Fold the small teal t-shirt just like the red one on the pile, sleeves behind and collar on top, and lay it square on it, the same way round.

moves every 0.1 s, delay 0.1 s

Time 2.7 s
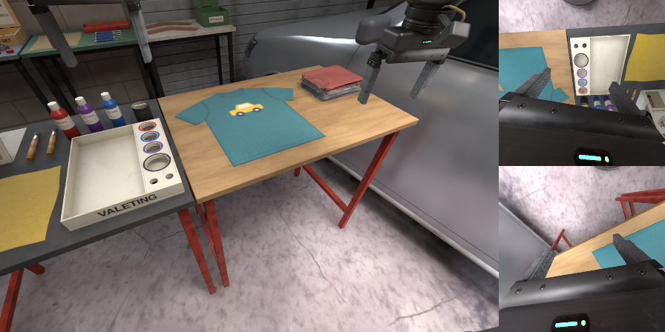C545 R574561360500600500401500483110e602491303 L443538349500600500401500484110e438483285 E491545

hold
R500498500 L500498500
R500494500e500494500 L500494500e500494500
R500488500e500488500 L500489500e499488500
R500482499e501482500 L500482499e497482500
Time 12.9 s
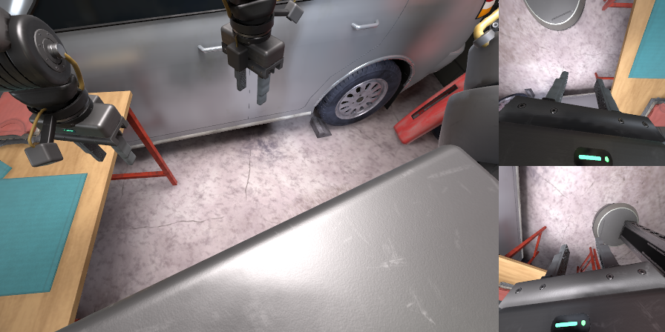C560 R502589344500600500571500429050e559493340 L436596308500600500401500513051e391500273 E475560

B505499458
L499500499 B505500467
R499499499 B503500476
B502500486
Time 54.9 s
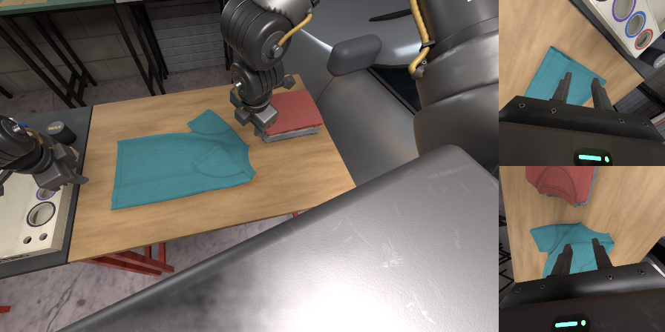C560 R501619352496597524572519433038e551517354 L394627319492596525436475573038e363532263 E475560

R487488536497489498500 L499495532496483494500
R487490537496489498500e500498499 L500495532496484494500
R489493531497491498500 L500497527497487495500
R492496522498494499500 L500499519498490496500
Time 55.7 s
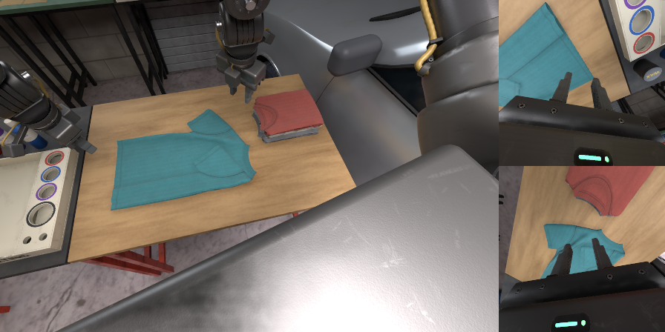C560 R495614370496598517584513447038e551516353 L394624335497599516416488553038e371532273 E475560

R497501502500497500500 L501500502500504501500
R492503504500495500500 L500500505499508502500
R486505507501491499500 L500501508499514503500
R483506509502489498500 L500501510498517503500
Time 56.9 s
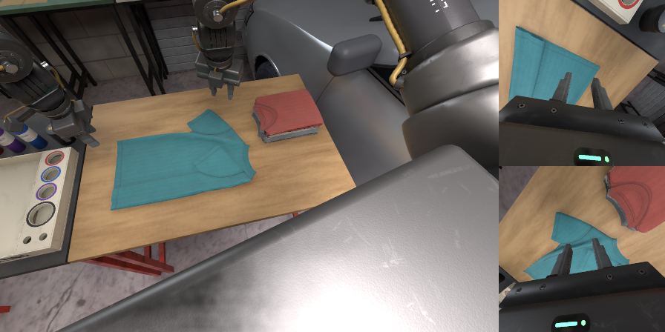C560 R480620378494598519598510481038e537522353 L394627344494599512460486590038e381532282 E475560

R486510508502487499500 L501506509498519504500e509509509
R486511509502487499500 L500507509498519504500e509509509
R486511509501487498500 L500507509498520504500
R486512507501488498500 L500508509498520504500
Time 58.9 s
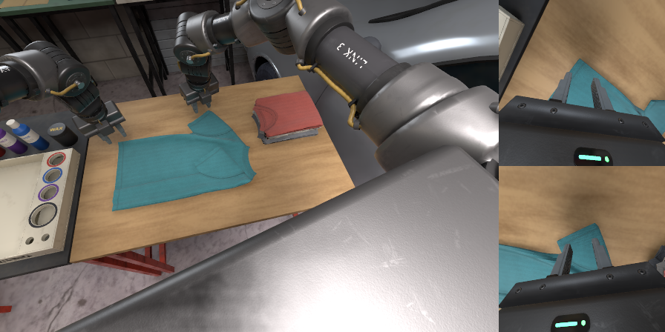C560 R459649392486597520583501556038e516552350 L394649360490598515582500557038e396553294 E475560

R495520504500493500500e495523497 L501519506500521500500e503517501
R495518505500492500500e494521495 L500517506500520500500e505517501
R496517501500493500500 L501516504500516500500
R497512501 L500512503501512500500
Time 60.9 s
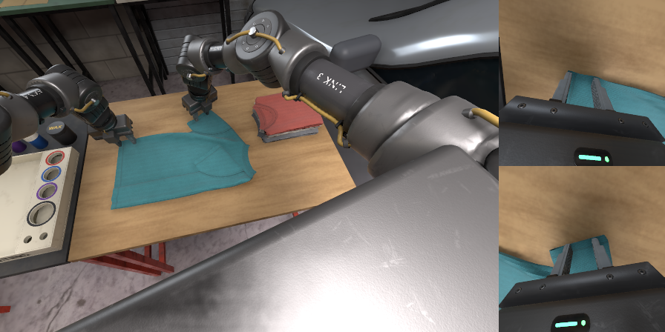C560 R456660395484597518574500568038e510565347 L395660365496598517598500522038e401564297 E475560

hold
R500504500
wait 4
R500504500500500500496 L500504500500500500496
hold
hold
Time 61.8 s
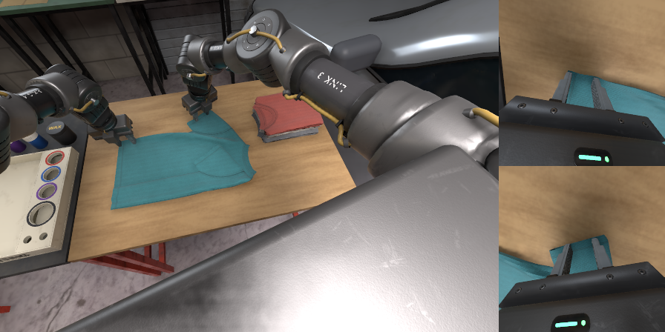C560 R456660395484597518574500568038e511565347 L395660364496598517598500522035e401564297 E475560

hold
R500505500499500500495 L500504500499500499496
hold
R500504500
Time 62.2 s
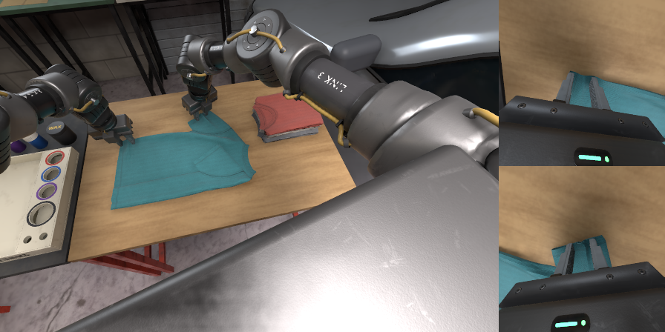C560 R456660395483597518574500568029e510565347 L395660365496598517598500522030e402564297 E475560

L500504500500500500500
R500504500500500500496 L500504500500500500495
hold
hold
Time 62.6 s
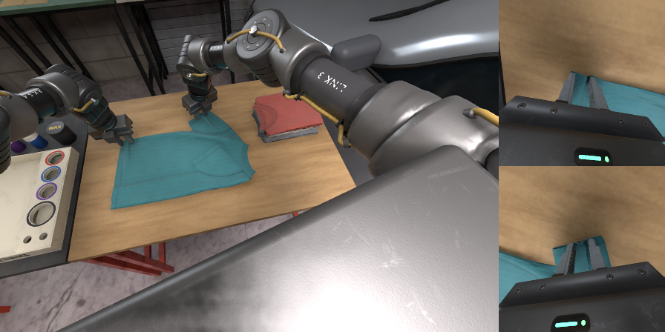C560 R456660395483597518574500568026e511565347 L395660364496598517598500522026e402564297 E475560

hold
R500505500499500500496 L500504500500500500496
hold
R500504500
R500504500500500500500
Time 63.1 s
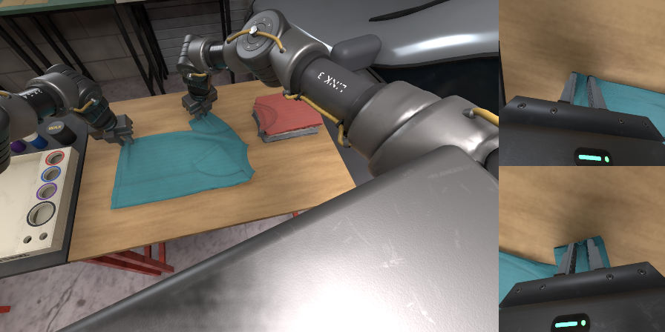C560 R456660395483597517574500568022e511565347 L396660365496598518598500522022e401564297 E475560

R500504500500500500496 L499504500499500500496
hold
hold
hold
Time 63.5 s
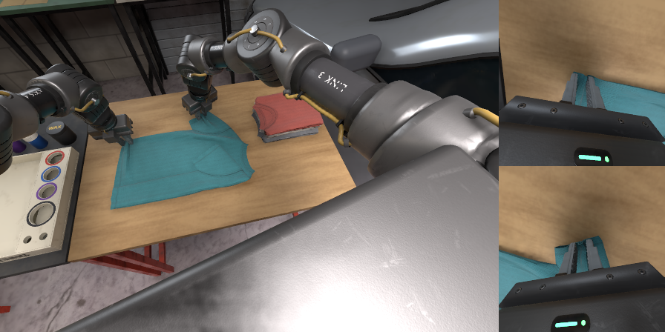C560 R456660395483597518574500568018e511565347 L395660364496598517598501522018e402564297 E475560

R500505500500500500495 L500504500500500499496
hold
hold
R500504500499500500500
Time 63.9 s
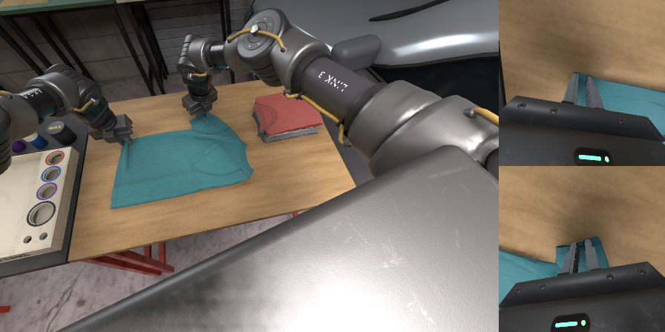C560 R456660395483597518574500568014e511565347 L395660365496598517598500522014e402564297 E475560

R500504500499500500496 L500504500500500500495
hold
R500505500500500500497
hold
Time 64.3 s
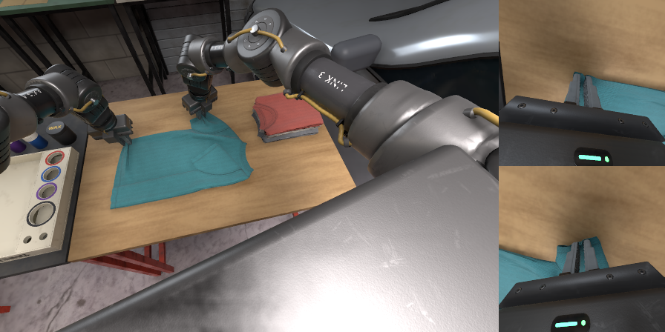C560 R456660395483597518574500568006e511565347 L395660365496598517598500522009e401564297 E475560

R500504500 L500504500499500500495
L500504500499500500495
hold
L499504500
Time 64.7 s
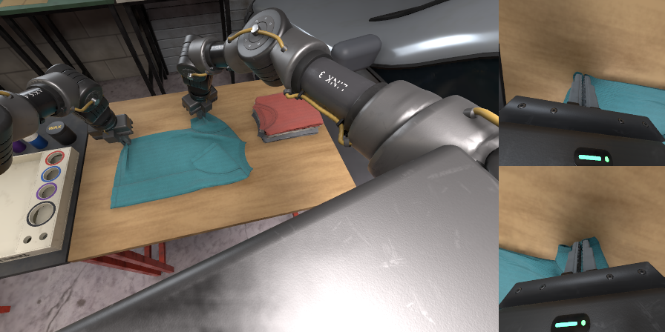C560 R456660395483597518574500568005e511565347 L395660365496598517598500522004e402564297 E475560

hold
L499504500500500500490
hold
R500505501
hold
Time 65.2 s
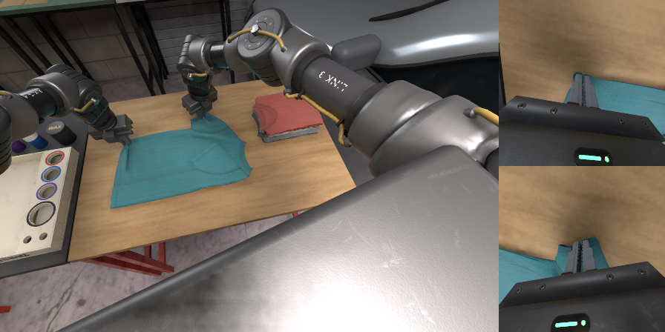C560 R456660395483597518574500568005e511565347 L395660365496598517598500522003e402564297 E475560

R500504500
hold
L499505500
R500505500
L499504500
hold
hold
R500504500
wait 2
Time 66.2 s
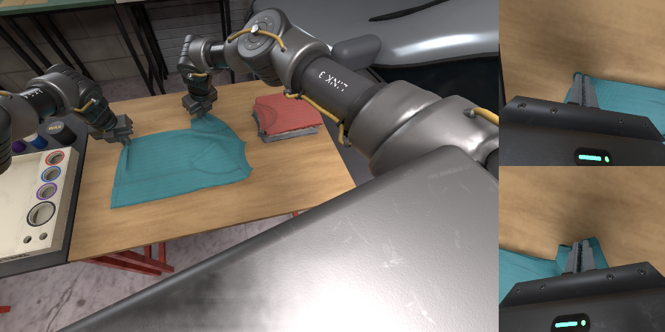C560 R456660395483597518574500568005e511565347 L395660365496598517598500522003e402564297 E475560

R500505500
hold
hold
R500504500
hold
R500505501
hold
R500504500
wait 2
R500505500
hold
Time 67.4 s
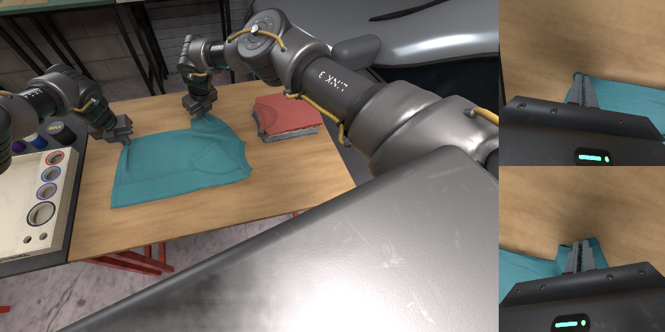C560 R456660395483597518574500568005e511565347 L395660365496598517598500522003e402564297 E475560

hold
hold
R500504500
L499505500
R500505500
L499504500
hold
hold
hold
hold
hold
R500504500
hold
R500505500
hold
hold
hold
hold
hold
R500504500
hold
R500505500
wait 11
R500498499500503499500 L499502499501499500500
R501491497501505499500 L499498499503500500500
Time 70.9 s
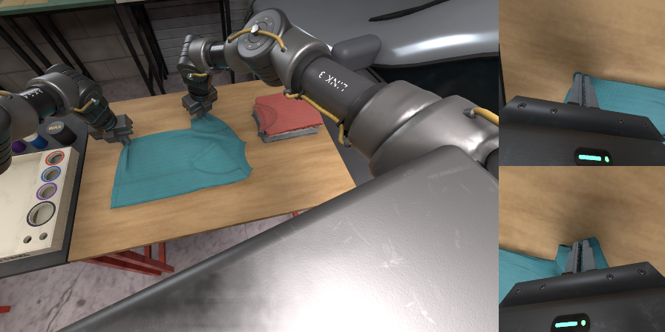C560 R456660395484597518574500567005e511565347 L395660364496598518598500522003e401564296 E475560

R501484495503507500495 L499495498505500501500
R502480493504507501500 L500491496506500501500
R502478490504507502500 L502489495506500501500
R503478488503508502500 L502489494506500501500
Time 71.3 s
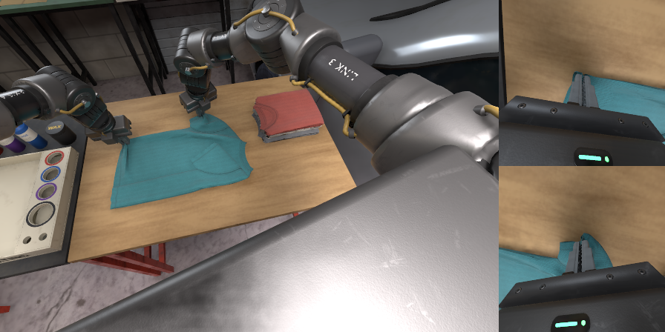C560 R457654392485596523580498560003e515559349 L396658363495597524598500522003e395560293 E475560

R503479486503508502500 L501490494506500502500
R503480485503508502500 L501491494506500501500
R502487489 L501494496505500501500
R501494495501502500500
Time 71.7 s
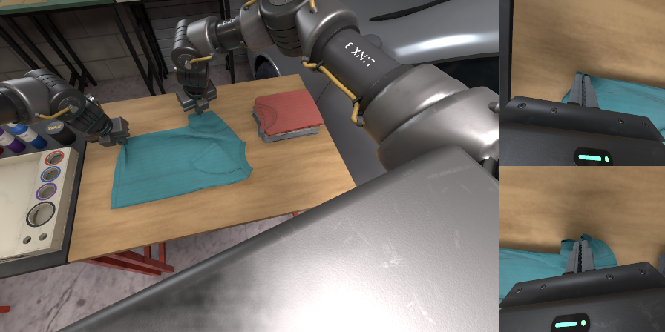C560 R458645387485594530586498551003e521552353 L396654361493594532598500522003e386556288 E475560

hold
hold
hold
L500500499
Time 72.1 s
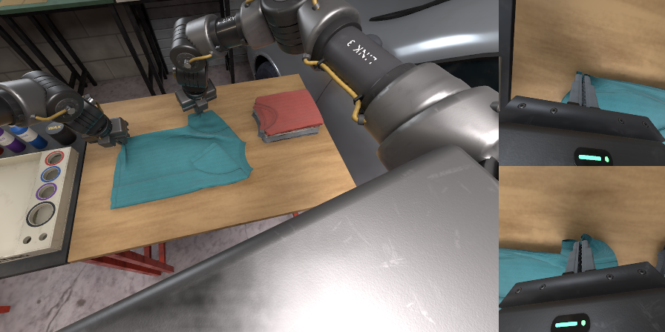C560 R458645386485594530586497551003e521551353 L396654361493594533598500522003e385556288 E475560

R500500499
R500501499
R500501499
hold
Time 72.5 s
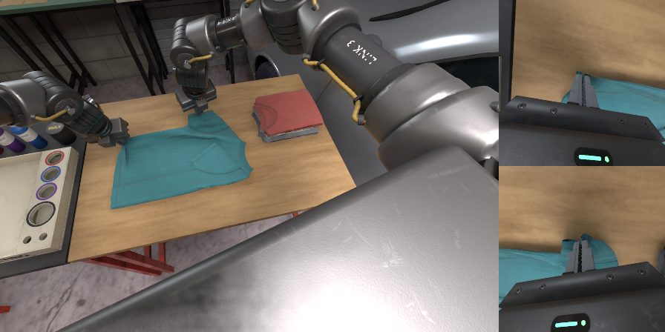C560 R458646386485594530586497551003e521552353 L396654361493594533598500522003e385556288 E475560

hold
hold
R501494497501502500500 L500498499501500500500
R502488495501503501500 L500495498502500500500
R503481491502505502500 L500492497504500501500
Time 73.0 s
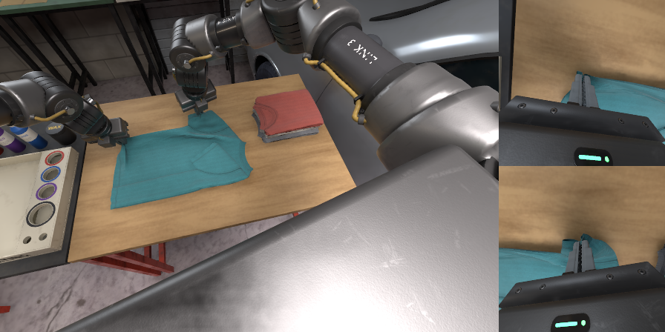C560 R458644385485594530587497550003e521551353 L396654360493594533598500522003e385555287 E475560

R504478487503507502500 L501491495505500501500
R504478484503507502500 L501491493506500501500
R505482483503508503500 L501492493506500501500
R506486482503508503500 L501493492506500501500
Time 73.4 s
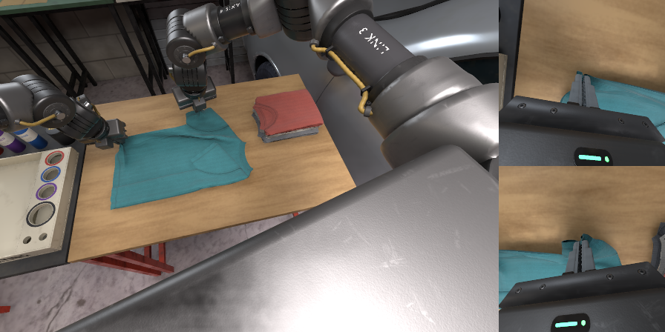C560 R459636380485592535590498543003e524546354 L396650358491591540598500522003e381553284 E475560

R506490479503508503500 L502495492506500501500
R506492477503508504500 L501495490507500502500
R506493475503509504500e497493498 L502496488507500502500
R506494474503509504500 L502497487507500502500
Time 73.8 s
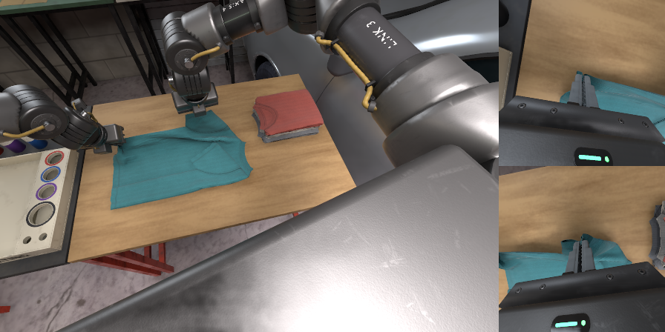C560 R462632371484590541595502531003e526542354 L397648354489587549598500522003e374552279 E475560

R506497475503508504500 L502498487507500501500
R506502475503508505500e490497496 L502500489507500501500
R506507477502508505500e486494494 L502503490506500501500
R505511477502508505500e484497493 L503505490506500502500
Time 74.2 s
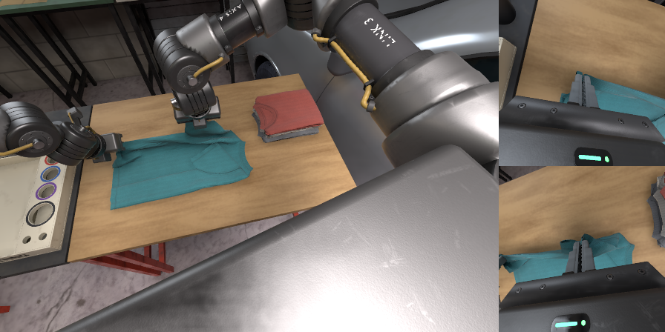C560 R464632361483587547598508520003e522541352 L398648350488582556598500522003e370553274 E475560

R504514477502508505500e480500491 L502506490507500502500
R504517478502508505500e476504489 L503506490507500502500
R504517480503507505500e478507489 L502506491507500501500e491515487
R504517481502507505500 L502507492507500501500e489519485
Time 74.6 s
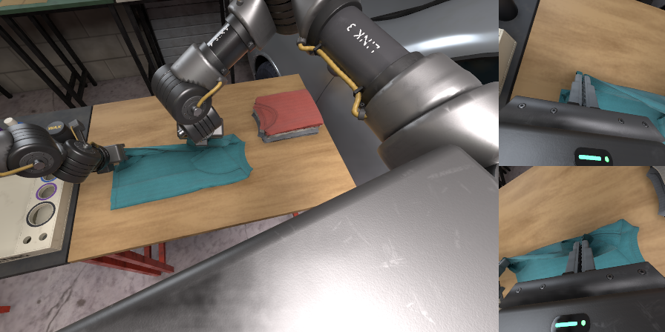C560 R466637354483584551598513511003e516541350 L399649347486577563598500522003e368556272 E475560

R504517481502507506500 L502507493506500501500e490520485
R504519482502507506500e478515488 L502507493506500502500
R503520483502506506500e476511485 L502507493506500501500
R502521485502506506500e476513484 L501508493506501501500
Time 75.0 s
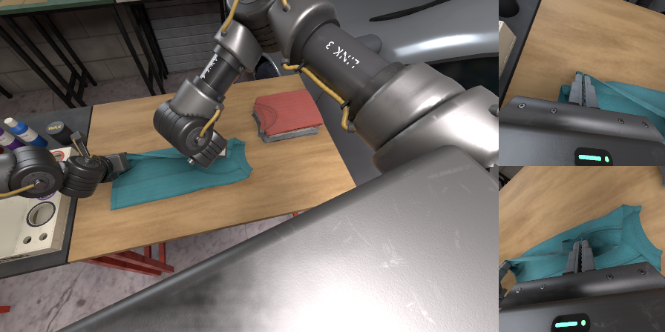C560 R467644347481581555598521503003e508547346 L400652344485571569598500522003e365563267 E475560

R502522485502506506500 L501508494506500501500e495518488
R502519489502505504500 L501507495505500501500e496519488
R502514492501503503500 L501505496504500501500e496516489
R501507496500502502500 Le498508494
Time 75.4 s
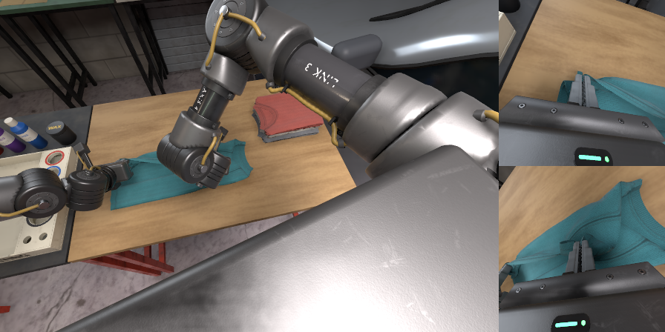C560 R468653341479579558596528497003e499555340 L400655341484565574598500522003e363571262 E475560

hold
L500500500
hold
hold
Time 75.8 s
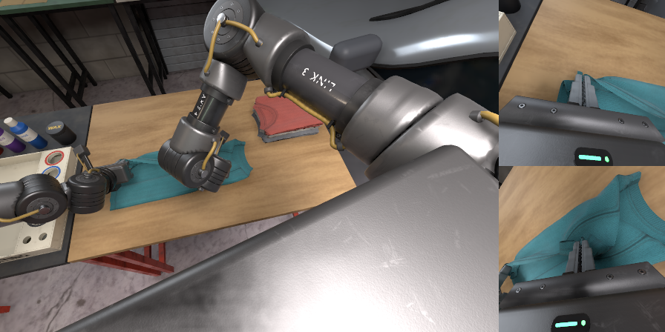C560 R468653341479579558596529496003e499555340 L400656341484564575598500522003e362572261 E475560

hold
hold
R501500501
hold
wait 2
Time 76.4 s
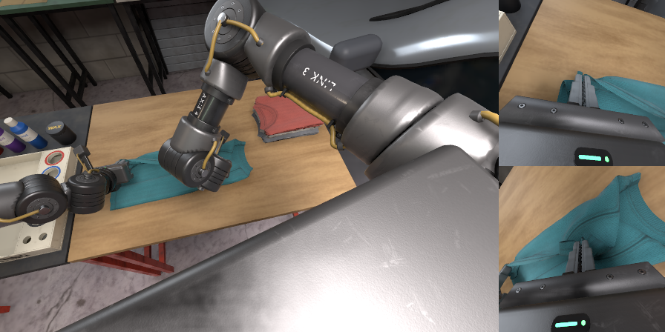C560 R468653341479579558596529496003e499555340 L400656341484565575598500522003e362572261 E475560

hold
R500500500
Re500500499 Le502499501
Re500500499 L500501500e503497502
Re500499499 Le504496503
Re500499499 Le505496502
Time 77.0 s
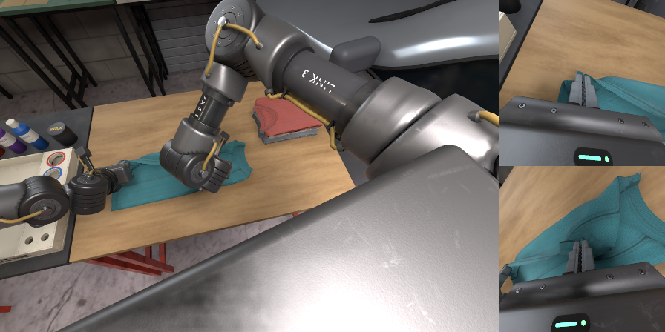C560 R468656341479579558596529496003e499557340 L400658341484565575598500522003e363573262 E475560

R500501500e501498499 Le506494502
R500501500e501498498 Le507493503
Re502498498 L500501500e507494503
Re502497498 Le508494503
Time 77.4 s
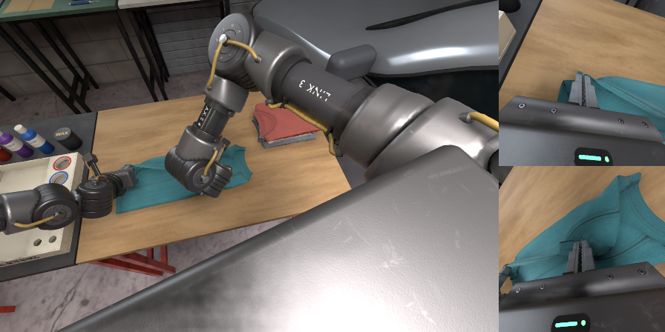C560 R468663341479578558596529496003e499563339 L400665341484565575598500522003e365578262 E475560

Re502495498 Le508493503
Re502496498 Le508493503
Re502496497 Le508493503
Re502495497 Le509493502
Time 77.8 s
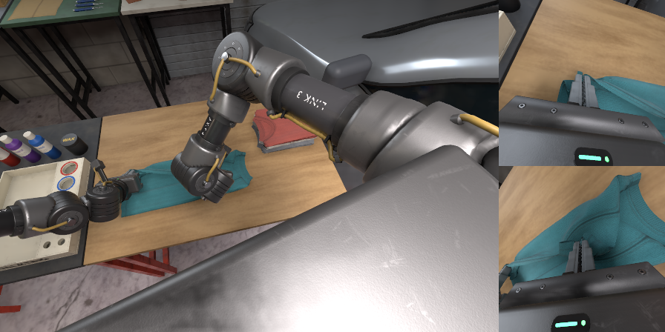C560 R468671341479579558596528496003e500570338 L400673341484565575598500522003e368583263 E475560

R500499500e502494496 Le510492502
Re502494496 L500500499e510493502
Re501495496 Le509494502
Re501496497 L500499500e506496501
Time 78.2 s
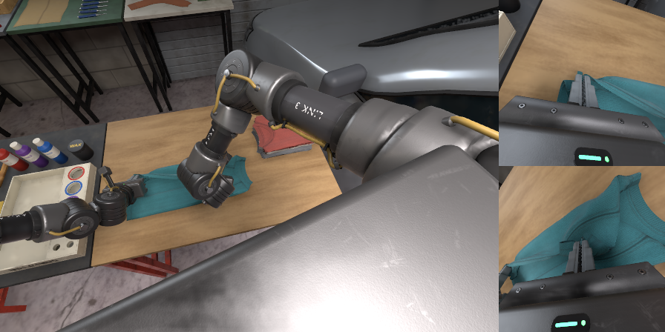C560 R468681341479578558596529496003e501577337 L400683341484565575598500521003e372589264 E475560

R500499500e501497498 Le505497501
Re500496499
hold
hold
